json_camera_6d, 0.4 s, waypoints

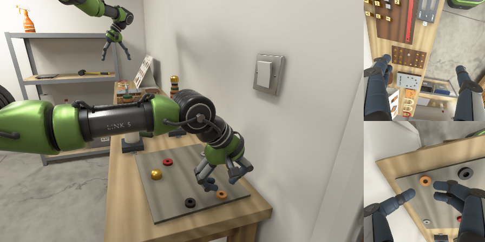R 103 162 515, 7 86 50, -98 14 -12, 32, tips 0 -25 129, 12 24 130, -12 24 130. L -387 -374 1205, 0 93 36, -92 15 -37, 126, tips 0 75 145, 12 -74 147, -12 -74 147. Base. Camera 383, 0 -93 -36
{"right": {"position": [0.103, 0.162, 0.515], "rotation": [0.171, 0.486, -0.857, -0.983, 0.141, -0.115], "gripper": 0.032, "thumb": [0.000, -0.025, 0.129], "index": [0.012, 0.024, 0.130], "middle": [-0.012, 0.024, 0.130]}, "left": {"position": [-0.387, -0.374, 1.205], "rotation": [0.400, 0.328, -0.856, -0.917, 0.146, -0.372], "gripper": 0.126, "thumb": [0.000, 0.075, 0.145], "index": [0.012, -0.074, 0.147], "middle": [-0.012, -0.074, 0.147]}, "base": [0.000, 0.000, 0.000]}

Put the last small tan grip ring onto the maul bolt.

{"right": {"position": [0.101, 0.192, 0.527], "rotation": [0.171, 0.486, -0.857, -0.983, 0.141, -0.116], "gripper": 0.032, "thumb": [0.000, -0.024, 0.129], "index": [0.012, 0.024, 0.130], "middle": [-0.012, 0.024, 0.130]}, "left": {"position": [-0.387, -0.374, 1.205], "rotation": [0.400, 0.328, -0.856, -0.917, 0.147, -0.372], "gripper": 0.126, "thumb": [0.000, 0.075, 0.145], "index": [0.012, -0.074, 0.147], "middle": [-0.012, -0.074, 0.147]}, "base": [0.000, 0.000, 0.000]}
